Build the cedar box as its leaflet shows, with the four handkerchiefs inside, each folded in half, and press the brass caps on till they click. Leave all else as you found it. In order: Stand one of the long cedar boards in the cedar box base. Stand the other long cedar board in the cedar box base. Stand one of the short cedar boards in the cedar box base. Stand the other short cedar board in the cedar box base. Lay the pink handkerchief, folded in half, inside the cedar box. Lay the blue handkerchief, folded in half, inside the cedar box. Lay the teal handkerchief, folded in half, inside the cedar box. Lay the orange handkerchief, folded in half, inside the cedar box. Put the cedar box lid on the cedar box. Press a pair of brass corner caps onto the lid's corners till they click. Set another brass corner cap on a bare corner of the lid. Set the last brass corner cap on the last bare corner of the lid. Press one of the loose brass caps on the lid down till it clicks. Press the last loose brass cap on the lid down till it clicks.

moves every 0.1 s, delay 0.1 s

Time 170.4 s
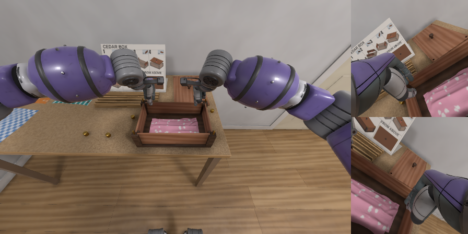C549 R523587346500600496500504600000t521544581i518548625m506544574r490540566e590548289 L473585347500600501500501400018t515470624i521436625m504436625r488437622e406534287 E500549

hold
hold
R500500500
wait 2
Rt500501507i499509502m500500504r500500501
Rt498492529i499523504m499503520r500498513
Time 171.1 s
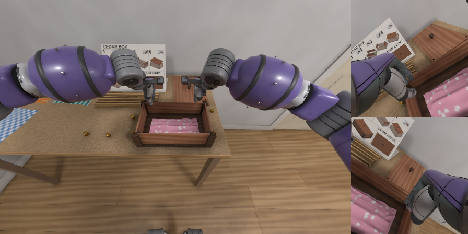C549 R523585347500600500500500600000t521544582i517549625m506543575r490540567e590547289 L473585347500600501500501400018t515470624i521436625m504436625r488437622e406534287 E500549

Rt496468542i499542503m498524542r498513540
Rt495449533i502545500m498555544r497544552
Rt497455514i503536496m499551528r497561539
Rt498473500i504519496m500533508r500548514
Rt499489497i503510497m500517499r500526500
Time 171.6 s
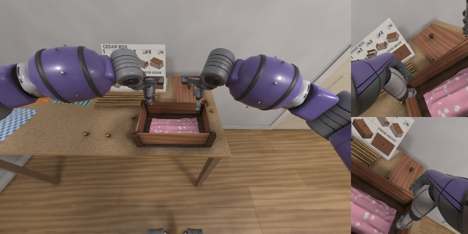C549 R523585347500600500500500600096t515491624i520603625m504599626r488598623e590547289 L473585347500600501500501400018t515470624i521436625m504436625r488437622e406534287 E500549

Rm500509499r500512498
hold
hold
hold
B500502500
B500504500
